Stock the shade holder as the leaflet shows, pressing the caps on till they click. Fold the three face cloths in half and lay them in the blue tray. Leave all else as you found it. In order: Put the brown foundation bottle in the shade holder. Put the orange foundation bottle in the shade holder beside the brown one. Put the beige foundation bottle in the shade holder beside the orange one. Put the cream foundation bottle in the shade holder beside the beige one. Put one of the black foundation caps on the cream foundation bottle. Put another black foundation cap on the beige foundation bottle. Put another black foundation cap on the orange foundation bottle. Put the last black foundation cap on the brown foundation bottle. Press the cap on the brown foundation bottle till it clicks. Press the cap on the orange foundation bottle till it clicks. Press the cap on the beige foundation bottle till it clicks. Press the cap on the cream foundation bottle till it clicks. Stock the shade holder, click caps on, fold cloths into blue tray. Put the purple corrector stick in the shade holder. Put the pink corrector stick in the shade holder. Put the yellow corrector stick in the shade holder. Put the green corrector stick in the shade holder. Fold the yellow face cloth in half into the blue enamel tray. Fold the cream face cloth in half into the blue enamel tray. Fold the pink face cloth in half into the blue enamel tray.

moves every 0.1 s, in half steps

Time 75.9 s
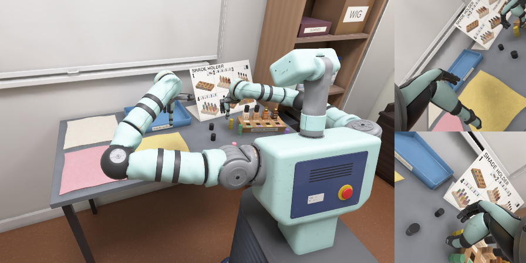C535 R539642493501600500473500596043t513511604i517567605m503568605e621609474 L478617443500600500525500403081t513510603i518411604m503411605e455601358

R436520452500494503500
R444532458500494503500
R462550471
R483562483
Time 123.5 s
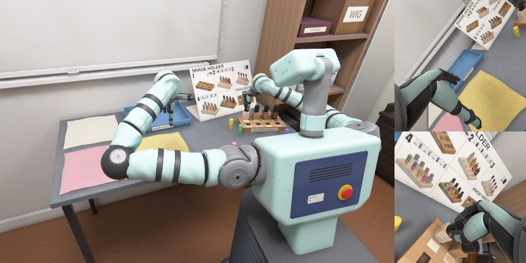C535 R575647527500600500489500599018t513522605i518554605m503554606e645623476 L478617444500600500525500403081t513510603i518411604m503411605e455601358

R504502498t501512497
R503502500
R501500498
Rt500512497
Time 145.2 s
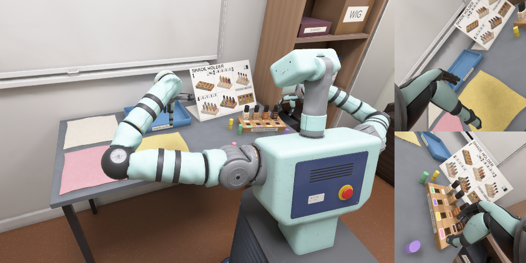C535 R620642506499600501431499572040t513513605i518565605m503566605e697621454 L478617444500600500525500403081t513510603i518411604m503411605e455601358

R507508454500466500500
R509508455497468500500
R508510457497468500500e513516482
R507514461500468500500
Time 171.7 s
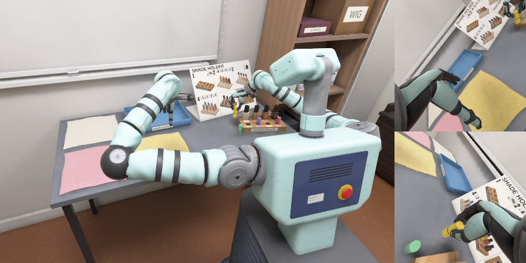C535 R558641512499600500413500548013t512526605i518552606m503553605e642625475 L478617443500600500525500403081t513510603i518411604m503411605e455601358

R576488503t502511496i499492497m501496498
R580498505498498499500
R581500503498498499500
R581498503t502512497m500497499
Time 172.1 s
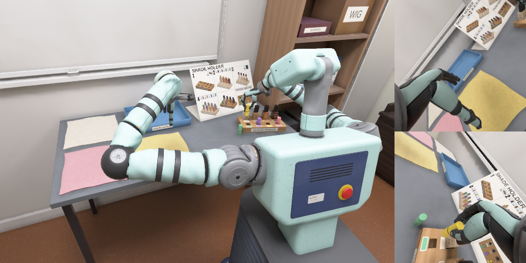C535 R573640513500600500412500547013t512526604i518551605m504552605e656626474 L478617444500600500525500403081t513510603i518411604m503411605e455601358

R580498502500498500500
R581500500500496497500
R581500503
R578502503500498500500e549510479
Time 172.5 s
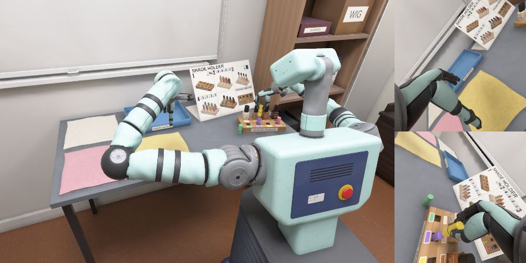C535 R592640514500600500411500545013t512526605i518551605m503552605e670626470 L478617443500600500525500403081t513510603i518411604m503411605e455601358

R571504502
R554516501
R537528500498498499500
R520534498
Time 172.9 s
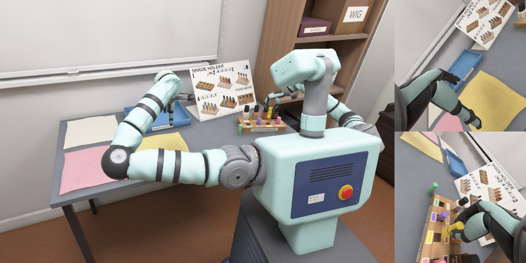C535 R604644515500600500410500544013t512526605i518551605m503552605e679629465 L478617443500600500525500403081t513510603i518411604m503411605e455601358

R507532498
R501524498
R500516500
R501508498
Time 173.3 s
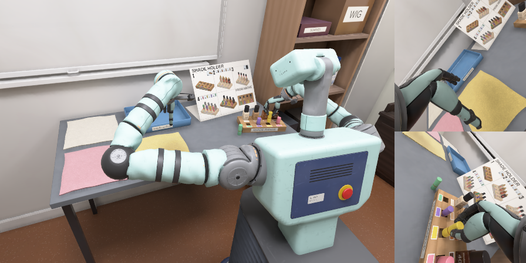C535 R605650515500600500410500544013t512526605i518551605m503552605e679633464 L478617444500600500525500403081t513510603i518411604m503411605e455601358

hold
hold
hold
R503502497502500504500
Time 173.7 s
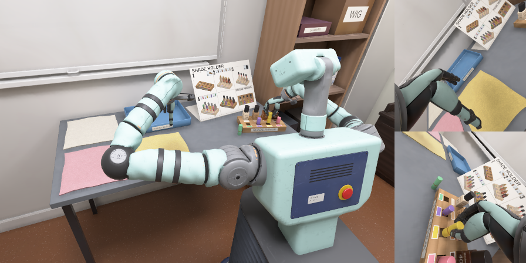C535 R605651515500600500410500544013t512526605i518551605m503552605e680633464 L478617444500600500525500403081t513510603i518411604m503411605e455601358

R505506494502500510500
R504504495
R503502497
R500500497
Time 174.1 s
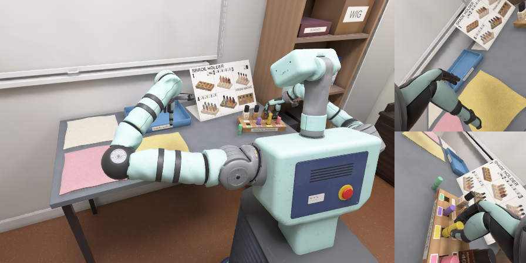C535 R606652515496600501410496544013t512526605i518551605m503552605e681635462 L478617443500600500525500403081t513510603i518411604m503411605e455601358

R500500497
hold
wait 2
R500496500
hold
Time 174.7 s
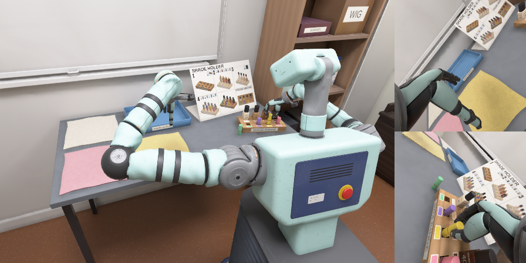C535 R605653515496600501410496544013t512526605i518551605m503552605e681636462 L478617443500600500525500403081t513510603i518411604m503411605e455601358

R500498500
R501500498
R501502498
R501502498
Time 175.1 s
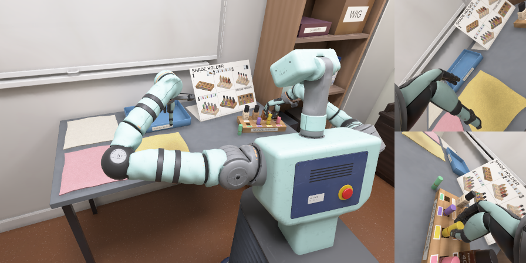C535 R605653515496600501410496544013t512526605i518551605m503552605e681636462 L478617444500600500525500403081t513510603i518411604m503411605e455601358

R501506498
R501510498
R501512498t503512496
R501512498
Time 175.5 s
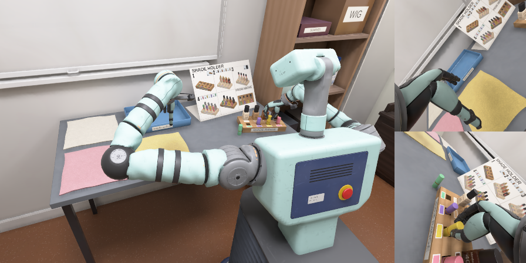C535 R605656515496600501410496544013t512526605i518551605m503552605e681637461 L478617444500600500525500403081t513510603i518411604m503411605e455601358

R501510498
R501508498
R501506498
R503502497
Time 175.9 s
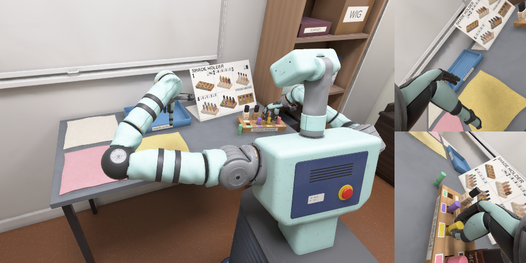C535 R605658515496600501410496544013t513526604i518552605m503552605e681639460 L478617444500600500525500403081t513510603i518411604m503411605e455601358

R503500497
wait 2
Rt501506499i500496499m500499500
Rt500499500i500499500m500499500
Ri500501500m500501500
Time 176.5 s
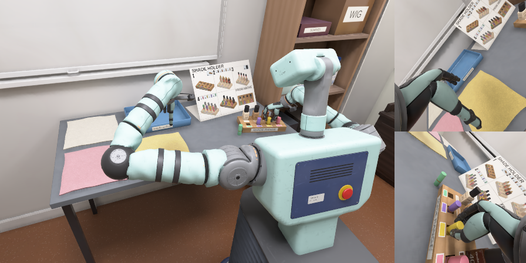C535 R605659515496600501410496544014t513526605i518552606m503553605e681639460 L478617443500600500525500403081t513510603i518411604m503411605e455601358

Rt500499500i500502500m500502500
Rt500499500i500503500m500503500
Rt500497500i500503500m500503500
Rt500492500i500508500m500508500
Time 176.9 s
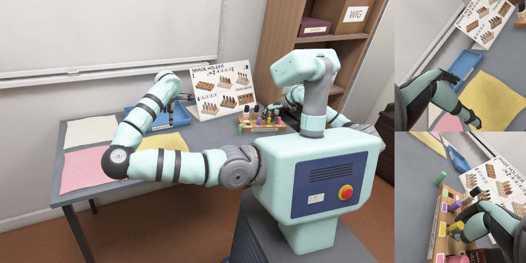C535 R605659515496600501410496544018t513524605i518555606m503555605e681639460 L478617444500600500525500403081t513510603i518411604m503411605e455601358

Rt500490500i500509500m500509500
hold
Rt500496500
hold
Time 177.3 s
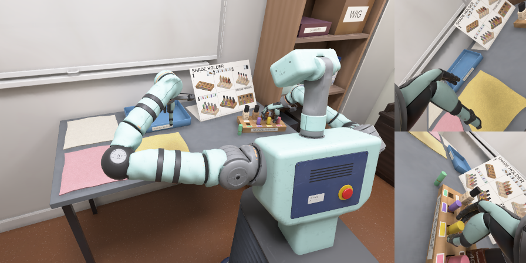C535 R605659515496600501410496544037t513514605i518564606m503564605e681639460 L478617444500600500525500403081t513510603i518411604m503411605e455601358

hold
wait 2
R501484498
R501470498
R500458497
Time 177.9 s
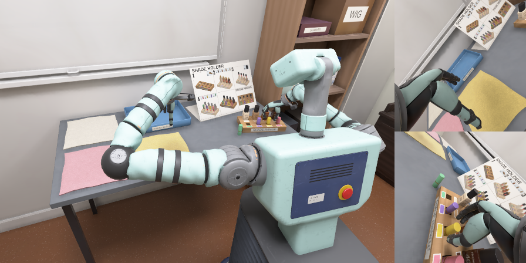C535 R605655515496600501410496544037t513514605i518564606m503564605e681637461 L478617444500600500525500403081t513510603i518411604m503411605e455601358

R495452496e491482514
R479456490500502500500
R460466482
R441482477500502500500
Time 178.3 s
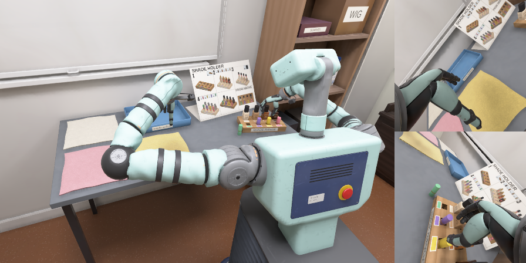C535 R599647512497600501411497545037t513514605i518564606m503564605e678633464 L478617444500600500525500403081t513510603i518411604m503411605e455601358

R429494472500502497500
R424500470500504497500
R422500468
R422500468500502500500e438508518
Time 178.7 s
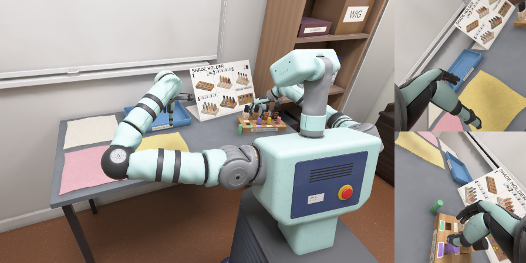C535 R582648506499600501412498547037t513514605i518564606m503564605e668632469 L478617444500600500525500403081t513510603i518411604m503411605e455601358

R422500468500502500500e433508517
R426504469500504500500e439504514
R437510473e444506510
R456524481500500500500e460516501
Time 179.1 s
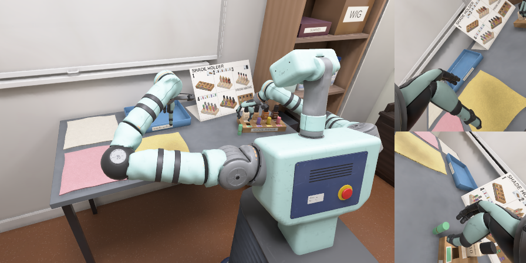C535 R566650500499600500413499549037t513514605i518564606m503564605e654633472 L478617443500600500525500403081t513510603i518411604m503411605e455601358

R475538489500500500500e477526493
R491538495e491528489
R500534497e498528490
R503528497e499520492
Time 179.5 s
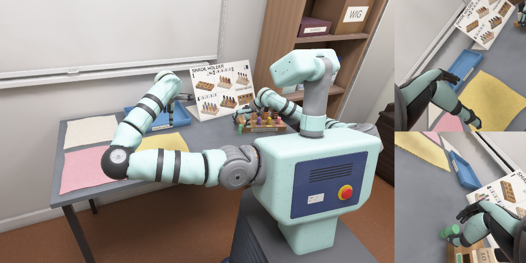C535 R564659499500600500413500549037t513514605i518564606m503564605e652639471 L478617443500600500525500403081t513510603i518411604m503411605e455601358

R503520497e499514492
Re498508496
R504500498
R503498500
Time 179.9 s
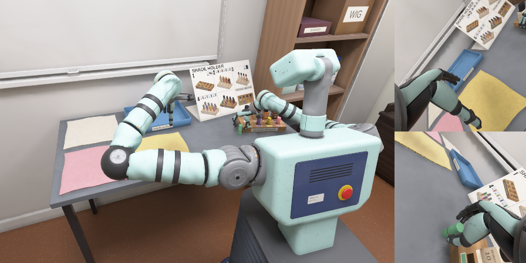C535 R564661499499600500413499549037t513514605i518564606m503564605e652641470 L478617443500600500525500403081t513510603i518411604m503411605e455601358

hold
Rt500504500i500496500m500497500
R504496498t500506500i500494500m500495500
R505496497t500506500i500494500m500495500
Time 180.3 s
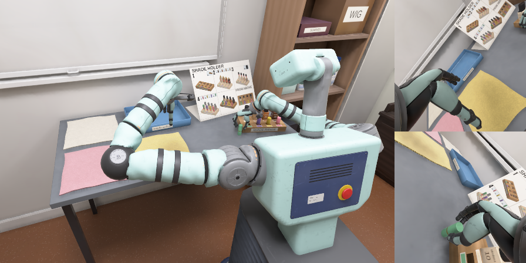C535 R564661499499600500413499549029t513518605i518560606m503561605e652641470 L478617443500600500525500403081t513510603i518411604m503411605e455601358

Rt500505500i500493500m500495500
Rt500505500i500493500m500495500
Rt500505500i500493500m500495500
Rt500504500i500493500m500495500
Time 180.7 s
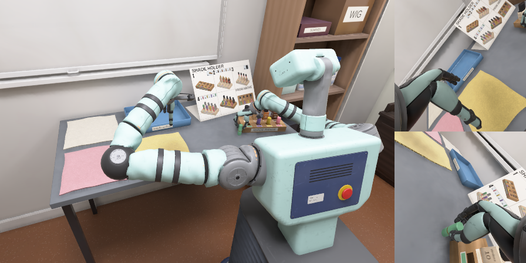C535 R564661499499600500413499549017t513524605i518552606m503555605e652641470 L478617443500600500525500403081t513510603i518411604m503411605e455601358

Rt500504500i500493499m500495500
Rt500500499i500498499m500495500
Rm500495500
Rt500505499i500496499m500500499
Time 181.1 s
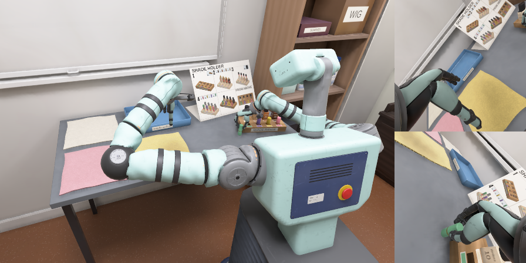C535 R564661499499600500413499549015t513522605i518550606m503550606e652641470 L478617443500600500525500403081t513510603i518411604m503411605e455601358

Rt500510498i499493498m500500499
Rt501512498i499493498m500499499
Rt501510498m500497499
Ri500493498
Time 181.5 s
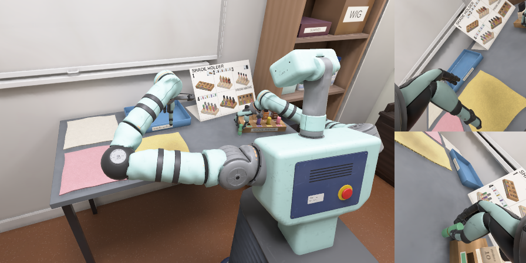C535 R564661499499600500413499549013t512525605i518549606m503552605e652641470 L478617443500600500525500403081t513510603i518411604m503411605e455601358

R503494500
R503484500t501510498
R503474497
R503464497t501510497
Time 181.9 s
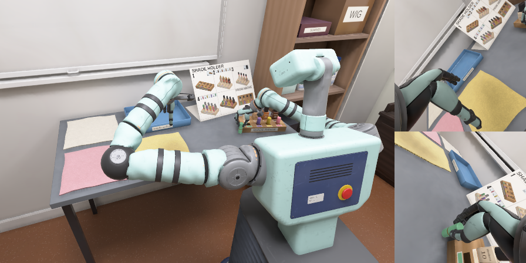C535 R564658499500600500413499549012t512525605i518549606m503552605e652639470 L478617444500600500525500403081t513510603i518411604m503411605e455601358

R503456500i499492497
R509452508t501510497m501496498
R520452517500498500500
R534470528500496500500t502511497
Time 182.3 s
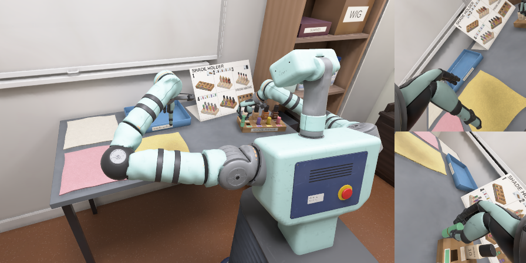C535 R567648502500600500412499548012t512524605i518548606m504551605e653633473 L478617443500600500525500403081t513510603i518411604m503411605e455601358

R543488539500496500500
R543496542500496500500t502512497
R537500534500496500500t502513497
R531506526501496498500
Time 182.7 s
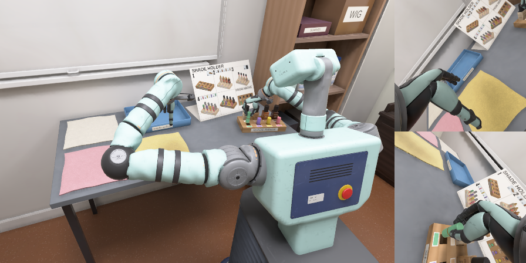C535 R575648510500600500411500545012t513525605i518548606m504551605e658632472 L478617444500600500525500403081t513510603i518411604m503411605e455601358

R521512518i499492497
R511514509
R504512501500500500500
R503506497
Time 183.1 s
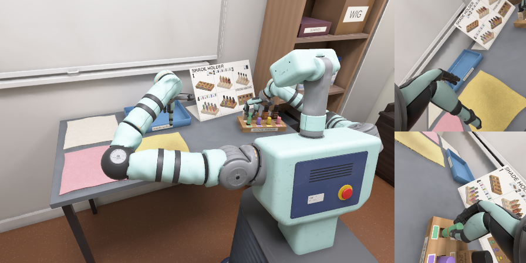C535 R577651512500600500410500544012t513525605i518549606m504551605e659633471 L478617443500600500525500403081t513510603i518411604m503411605e455601358

hold
hold
R500500497
R500502497
R501502496
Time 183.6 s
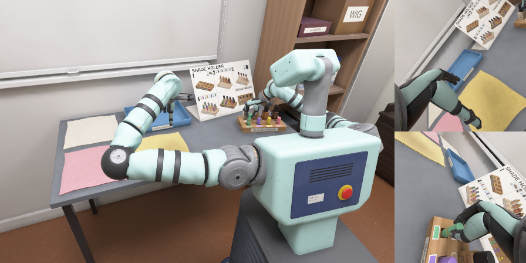C535 R577652512500600500410500544012t513525605i518549606m504551605e659634471 L478617443500600500525500403081t513510603i518411604m503411605e455601358

R501500496
hold
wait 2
R501498498
R501500498
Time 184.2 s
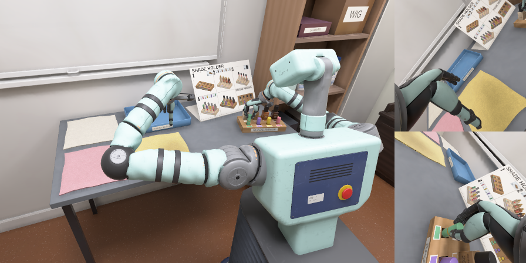C535 R577653512500600500410500544012t513525605i518549606m504551605e659634471 L478617443500600500525500403081t513510603i518411604m503411605e455601358

R503502500
R503504500
R501506498
R501508498
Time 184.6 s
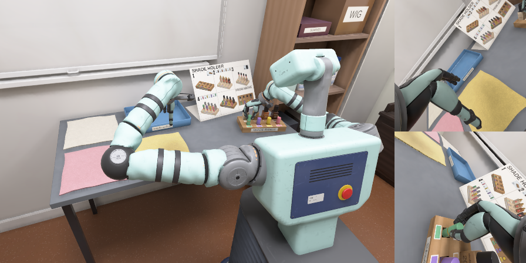C535 R577654512500600500410500544012t513525605i518549606m504551605e659635471 L478617443500600500525500403081t513510603i518411604m503411605e455601358

R503510497
R503512497
R501512498
R501508498e493514496
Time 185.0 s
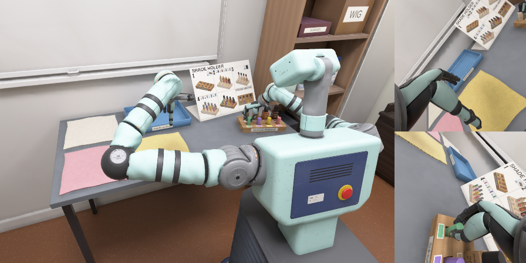C535 R577658512500600500410500544012t513525605i518549606m504551605e659637470 L478617443500600500525500403081t513510603i518411604m503411605e455601358

R501504498
hold
hold
Rt502510497i500494498m500497499
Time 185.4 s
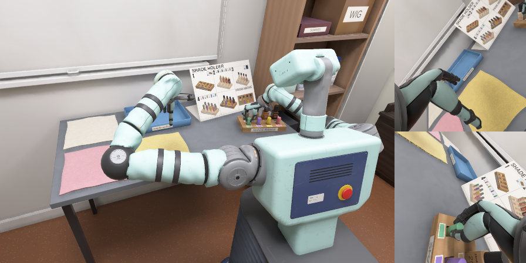C535 R577658512500600500410500544012t513525605i518549606m504551605e659638470 L478617443500600500525500403081t513510603i518411604m503411605e455601358

Rt501503499i500498499m500499499
Rt500499500i500501500m500501500
Rt500499500m500501500
R504498498t500498500i500502500m500502500
Rt500498500i500502500m500503500
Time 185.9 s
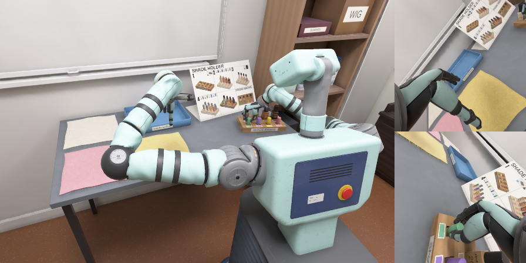C535 R577659512500600500410500544016t513523605i518550606m504553605e659638470 L478617443500600500525500403081t513510603i518411604m503411605e455601358

Rt500495500i500507500m500506500
Rt500491500i500513500m500511501
Rm500509500
hold
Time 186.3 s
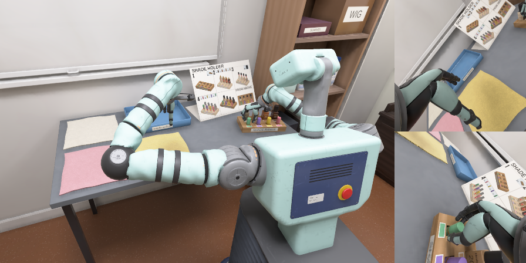C535 R577659512500600500410500544031t513517605i518560606m504561606e659638470 L478617443500600500525500403081t513510603i518411604m503411605e455601358

Rt500499500
hold
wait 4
R501482498t500496499i499505499m500504500
R501466498t500490499i499510499m500510500
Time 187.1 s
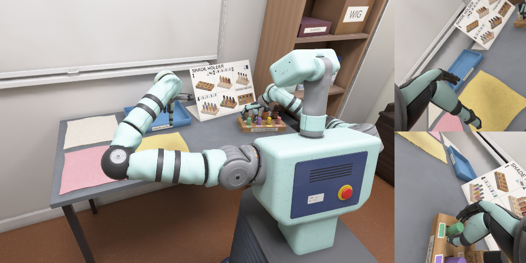C535 R577657512500600500410500544039t513513605i518565605m504566605e659638470 L478617444500600500525500403081t513510603i518411604m503411605e455601358

R501454498t500490500i500511500m500510500
R503446497i500507500
R504436493
R503432487500502500500
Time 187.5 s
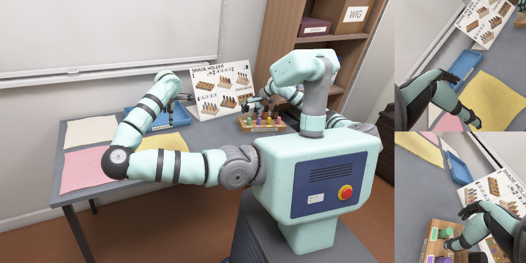C535 R577646511500600500410500544059t513504605i518575605m504575605e659631472 L478617444500600500525500403081t513510603i518411604m503411605e455601358

R505442478500510500500
R507458470499520502500
R508472465499528502500
R509480461500530500500
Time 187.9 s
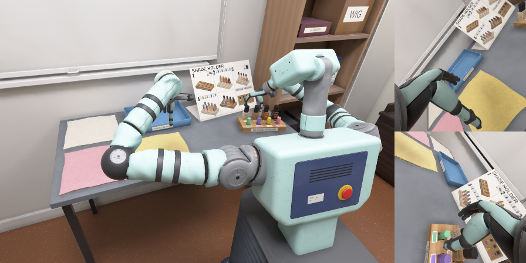C535 R578637505500600500418500557059t513503605i518576605m504575605e662624474 L478617443500600500525500403081t513510603i518411604m503411605e455601358

R509484458500532500500
R510488457500532500500
R510488454497532500500e504478501
R510488451497532500500
